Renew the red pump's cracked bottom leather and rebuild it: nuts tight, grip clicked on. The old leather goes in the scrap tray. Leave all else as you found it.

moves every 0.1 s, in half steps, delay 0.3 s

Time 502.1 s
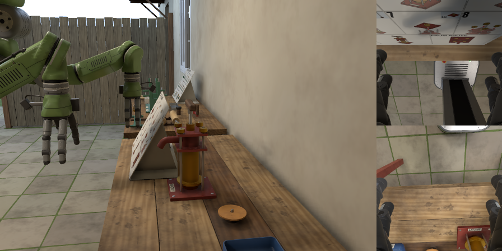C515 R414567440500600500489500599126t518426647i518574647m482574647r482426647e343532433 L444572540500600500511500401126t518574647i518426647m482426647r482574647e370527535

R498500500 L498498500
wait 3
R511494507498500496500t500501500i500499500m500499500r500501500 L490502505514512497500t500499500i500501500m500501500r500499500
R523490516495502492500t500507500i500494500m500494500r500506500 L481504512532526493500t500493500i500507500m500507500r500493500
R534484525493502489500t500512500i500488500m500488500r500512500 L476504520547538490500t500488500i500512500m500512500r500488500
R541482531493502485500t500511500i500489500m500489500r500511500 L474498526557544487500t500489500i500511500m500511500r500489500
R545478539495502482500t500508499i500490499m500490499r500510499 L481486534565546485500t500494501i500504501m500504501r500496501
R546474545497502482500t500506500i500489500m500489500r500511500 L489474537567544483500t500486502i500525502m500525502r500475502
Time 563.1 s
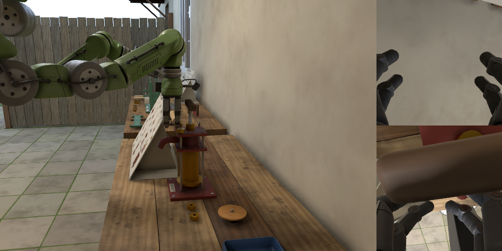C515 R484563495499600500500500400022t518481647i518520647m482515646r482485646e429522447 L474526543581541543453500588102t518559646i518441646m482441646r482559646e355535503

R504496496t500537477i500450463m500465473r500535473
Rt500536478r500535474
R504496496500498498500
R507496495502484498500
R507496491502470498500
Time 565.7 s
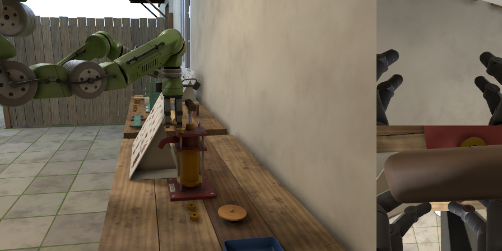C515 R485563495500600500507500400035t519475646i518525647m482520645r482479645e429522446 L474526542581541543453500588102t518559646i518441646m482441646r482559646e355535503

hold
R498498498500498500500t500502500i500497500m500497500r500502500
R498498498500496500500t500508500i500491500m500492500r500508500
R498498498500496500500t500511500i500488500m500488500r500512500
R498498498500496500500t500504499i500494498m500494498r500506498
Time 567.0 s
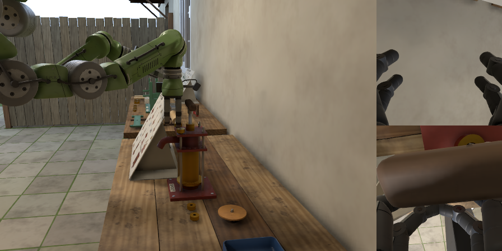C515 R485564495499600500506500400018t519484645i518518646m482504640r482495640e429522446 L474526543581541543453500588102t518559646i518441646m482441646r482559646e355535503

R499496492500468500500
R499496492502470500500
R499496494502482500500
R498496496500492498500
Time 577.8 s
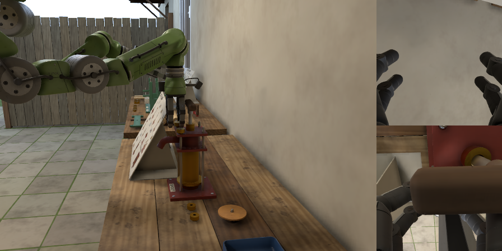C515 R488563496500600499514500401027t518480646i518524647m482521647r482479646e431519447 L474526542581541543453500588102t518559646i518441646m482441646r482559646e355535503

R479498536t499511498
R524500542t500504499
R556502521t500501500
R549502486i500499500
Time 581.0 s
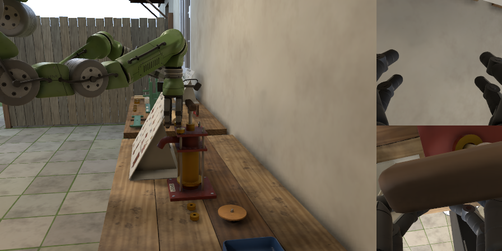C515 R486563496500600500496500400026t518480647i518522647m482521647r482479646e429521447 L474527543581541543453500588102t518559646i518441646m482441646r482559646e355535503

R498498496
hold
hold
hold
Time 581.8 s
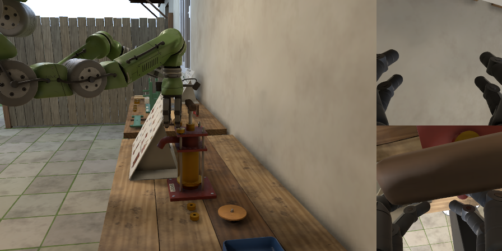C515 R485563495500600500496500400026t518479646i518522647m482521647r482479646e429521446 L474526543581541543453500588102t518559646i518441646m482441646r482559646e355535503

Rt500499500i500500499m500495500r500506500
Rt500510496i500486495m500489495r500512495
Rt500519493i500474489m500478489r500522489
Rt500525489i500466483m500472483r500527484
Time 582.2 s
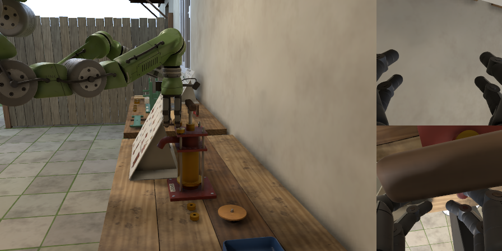C515 R485563495500600500496500400024t518481647i518520647m482516647r482483647e429521446 L474526543581541543453500588102t518559646i518441646m482441646r482559646e355535503

Rm500479487r500520488
Rm500480488r500520489
hold
hold
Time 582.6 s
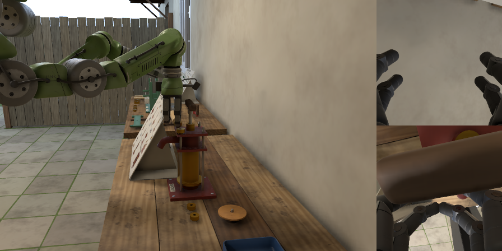C515 R485563495500600500496500400020t518482646i518518646m482505642r482494642e429521446 L474526543581541543453500588102t518559646i518441646m482441646r482559646e355535503

R498494498
R498492498500496500500
R498492496500488500500
R499492494500478498500
R499492492500470498500
R497496492500464500500
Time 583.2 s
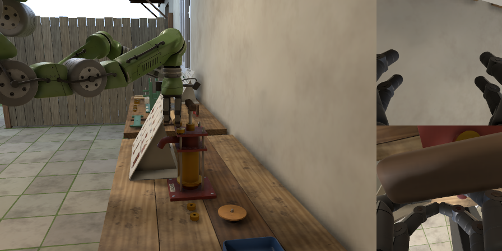C515 R485563495499600500499500400019t518483646i518518646m482505642r482494642e429521446 L474526543581541543453500588102t518559646i518441646m482441646r482559646e355535503

R499498492500462500500
R501498492500462500500
R501494492500462500500
R499492494500470500500
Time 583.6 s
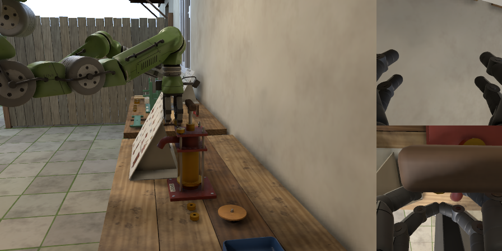C515 R485562494500600500521500402019t518483646i518518646m482505642r482494642e428519446 L473526542581541543453500588102t518559646i518441646m482441646r482559646e355535503

R498494496500484500500
hold
hold
hold
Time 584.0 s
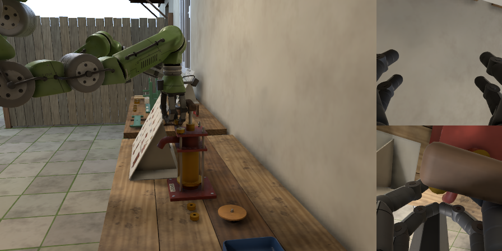C515 R485561493500600500544500410019t518483646i518518646m482505642r482494642e428517445 L474526543581541543453500588102t518559646i518441646m482441646r482559646e355535503

hold
hold
R500498498
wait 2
R498486498500510500500
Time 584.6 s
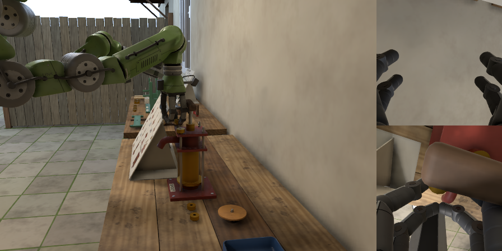C515 R485561493500600500544500410019t518483646i518518646m482505642r482494642e428517445 L474526543581541543453500588102t518559646i518441646m482441646r482559646e355535503

R498476498500520500500
R495474487500528500500
R493482471500532500500
R495488443500532500500
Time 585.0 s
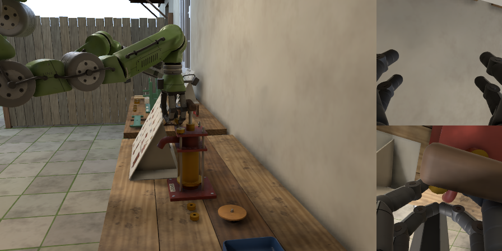C515 R485558493500600500538500407019t518483646i518518646m482505642r482494642e428516445 L474526543581541543453500588102t518559646i518441646m482441646r482559646e355535503

R499494420500528500500
R505498400500516500500
R510502392
R512504389
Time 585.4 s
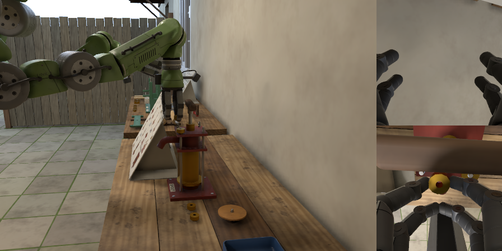C515 R485556486500600500519500402019t518483646i518518646m482505642r482494642e427516441 L474526543581541543453500588102t518559646i518441646m482441646r482559646e355535503

R512512395498500502500e484496450 Le502502500
R508540414
R500572438
R493596465
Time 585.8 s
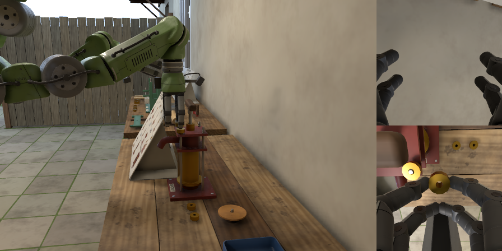C515 R487556464501600501514501401019t518483646i518518646m482505642r482494642e423518430 L474526542581541543453500588102t518559646i518441646m482441646r482559646e355535503

R489602487
R488608497
R486608499
R486608499
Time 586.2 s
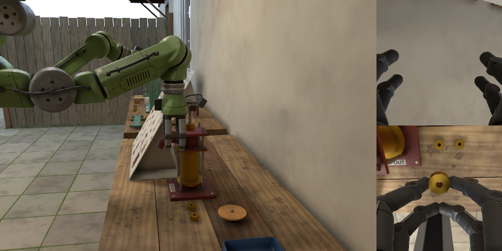C515 R487572453499600500514500401019t518483646i518518646m482505642r482494642e419525423 L474526542581541543453500588102t518559646i518441646m482441646r482559646e355536503

R486606499
R488598499
R490586499
R494566499
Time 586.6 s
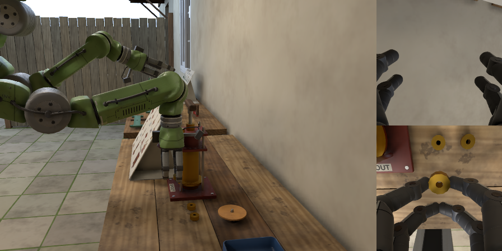C515 R485595452499600499514500401019t518483646i518518646m482505642r482494642e415537422 L474526542581541543453500588102t518559646i518441646m482441646r482559646e355536503

R494550499
R496538500
R498530500
R500516500
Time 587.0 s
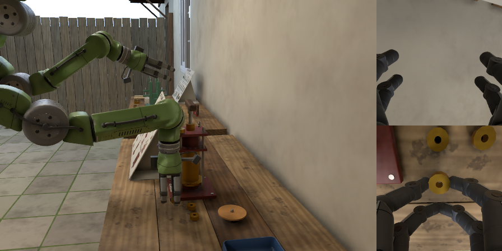C515 R483613452499600499514500401019t518483646i518518646m482505642r482494642e413545421 L474526542581541543453500588102t518559646i518441646m482441646r482559646e355536503

hold
hold
R498500500500502500500t500518492i500474489m500485492r500515492
R498500500500504500500t500506498i500491497m500494498r500505498
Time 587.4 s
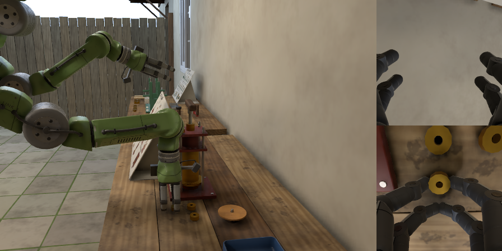C515 R484617452500600500514500401019t518483646i518518646m482505642r482494642e413546421 L474526542581541543453500588102t518559646i518441646m482441646r482559646e355536503

Rt500499500i500501500m500501500r500499500
Rt500499500i500501500r500499500
Rt500498500i500501500m500502500r500499500
R498496500t500498500i500501500m500502500r500498500
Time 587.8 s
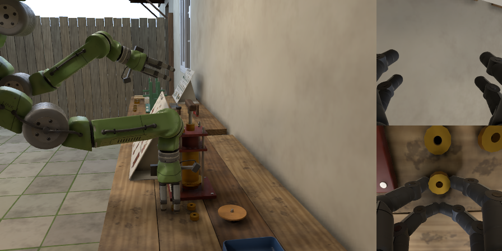C515 R484617452500600500512500401023t518481647i518520647m482506643r482493643e413546421 L474526542581541543453500588102t518559646i518441646m482441646r482559646e355536503

R498474500t500495500i500505500m500508501r500492501
R498444500500498500500t500490500i500511500m500517503r500483503
R500416498t500493500i500508500m500518503r500483503
R502398498500498500500i500504500m500513502
R506388501m500507501r500493501
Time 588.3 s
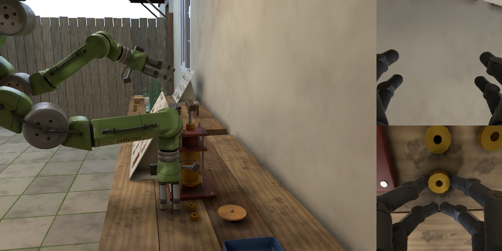C515 R483615452500600500512500401027t518478647i518522647m482509643r482490643e413546421 L474526542581541543453500588102t518559646i518441646m482441646r482559646e355536503

R508388501m500504501
R510388501
R508388501
R508386503m500501500
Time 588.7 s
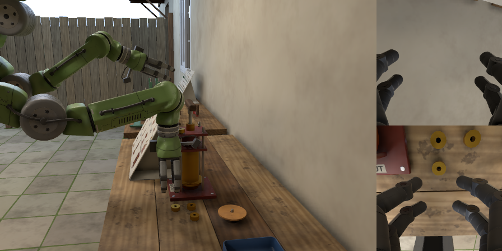C515 R484593452501600500514500401042t518472647i518529647m482527646r482473646e414537421 L474526542581541543453500588102t518559646i518441646m482441646r482559646e355536503

R505388507
R499404532500508502500
R490426561500518502500
R482458587500524500500
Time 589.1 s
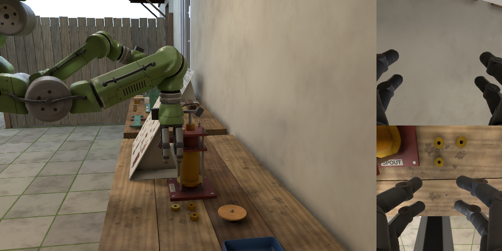C515 R486570453500600500513500401042t518472647i518529647m482529647r482472646e418525423 L474526542581541543453500588102t518559646i518441646m482441646r482559646e355536503

R477484598500528500500
R476504588500526500500e506496541 Le502502500
R482510567500522500500e501494530 Le502504500
R489518537502518500500e503504516
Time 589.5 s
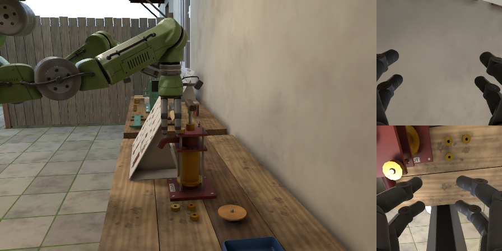C515 R485557464500600500503500400042t518472647i518529647m482529647r482472646e421519428 L474526542581541543453500588102t518559646i518441646m482441646r482559646e355536503

R495522514502514498500e499514506 Le502498500
R498516502502508498500e500512500
R498506498
hold
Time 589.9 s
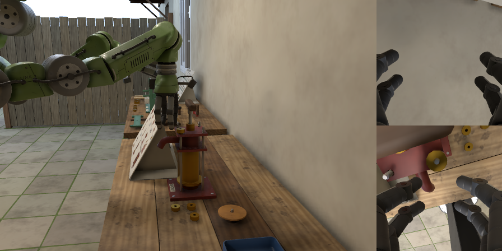C515 R481559479500600499486499401042t518472647i518529647m482529647r482472646e422518435 L474526543581541543453500588102t518559646i518441646m482441646r482559646e356536503

R498498498500500500500
hold
hold
R512502497t500503500i500497500m500497500r500502500
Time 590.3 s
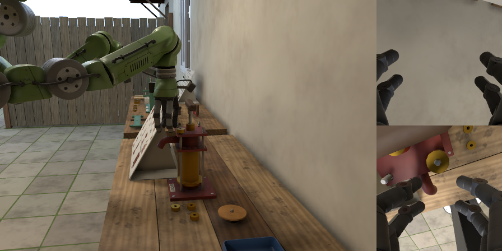C515 R481562479500600500483500402042t518472647i518529647m482529647r482472646e421520435 L474526542581541543453500588102t518559646i518441646m482441646r482559646e356536503

R527506494t500508500i500491500m500491500r500508500
R531508493t500512500i500488500m500487500r500512500
R525506494t500512500i500488500m500487500r500512500
R513502495t500502500i500497499m500497499r500502500
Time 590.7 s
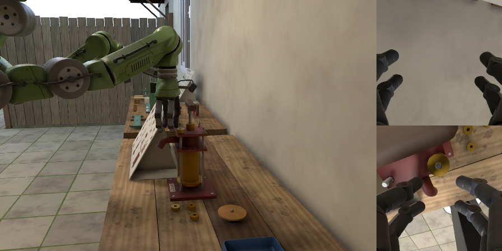C515 R483562479500600500483500402039t518473647i518528647m482528647r482473646e422520435 L474526542581541543453500588102t518559646i518441646m482441646r482559646e356536503

Rt500510495i500484493m500485493r500514494
Rt500524486i500464479m500468480r500532481
Rt500536477i500451465m500456467r500544467
Rm500467474r500534474
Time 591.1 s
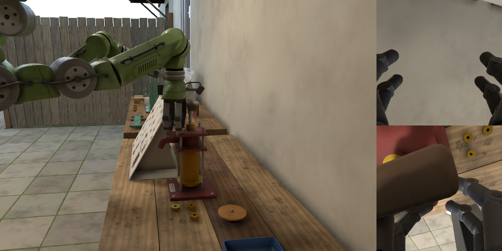C515 R487563478500600500483500402022t518481647i518520647m482516646r482483646e426520436 L474526543581541543453500588102t518559646i518441646m482441646r482559646e356536503

Rt500537477i500451465m500466475r500535474
hold
R498496498500498500500
R498496496500486500500
R499496494500474500500
R499496492500466498500
